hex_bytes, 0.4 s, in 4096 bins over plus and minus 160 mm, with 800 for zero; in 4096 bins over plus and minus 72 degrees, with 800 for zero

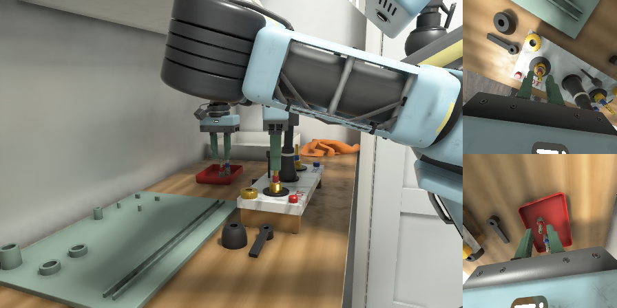R -38 207 949, 1 100 0, -92 1 39, 29. L 86 159 643, -1 100 0, 15 1 99, 26. Base. Camera 287, -1 21 98, 100 3 0

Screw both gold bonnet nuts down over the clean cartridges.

7D44C36967FB7FF800A888C079B6E1800800800AAD800800800
